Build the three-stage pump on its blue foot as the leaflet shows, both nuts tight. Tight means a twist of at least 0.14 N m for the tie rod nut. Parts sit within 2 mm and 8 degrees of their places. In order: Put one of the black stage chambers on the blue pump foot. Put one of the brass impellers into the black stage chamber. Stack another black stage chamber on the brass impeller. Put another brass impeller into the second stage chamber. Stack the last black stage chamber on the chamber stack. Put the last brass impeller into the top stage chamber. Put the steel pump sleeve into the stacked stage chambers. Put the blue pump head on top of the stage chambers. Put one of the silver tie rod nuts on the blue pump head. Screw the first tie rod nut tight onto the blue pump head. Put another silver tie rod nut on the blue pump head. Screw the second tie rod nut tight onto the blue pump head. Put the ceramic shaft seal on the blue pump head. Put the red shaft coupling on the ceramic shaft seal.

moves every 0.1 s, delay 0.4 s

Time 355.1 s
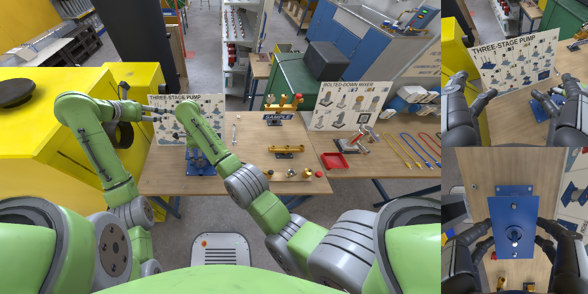C554 R473649349501600500498500600071t519456647i518543647m482543647r482456647e518598287 L429600365525564572594500467126t518585641i518416642m482461647r482539647e440609267 E500555

R501501498t500508500i500487499m500487499r500515498
Rt500503500i500495500m500496500r500505500
Rt500499500i500501500m500501500r500499500
Ri500501500m500501500r500499500
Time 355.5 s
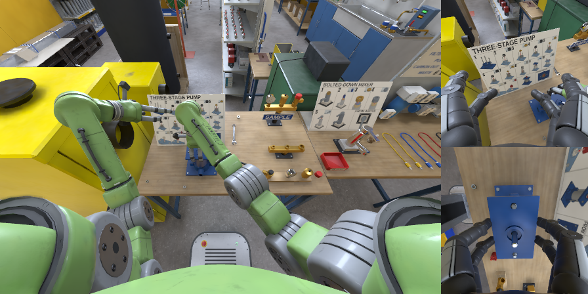C554 R473649349501600501498499600071t519456647i518543647m482543647r482456647e519598287 L429600366525564572594500467126t518585641i518416642m482461647r482539647e440609267 E500555

R501500499t500498500i500501500m500501500r500498500
Rt500497500i500502500m500502500r500498500
Rt500494500i500506500m500506500r500494500
hold
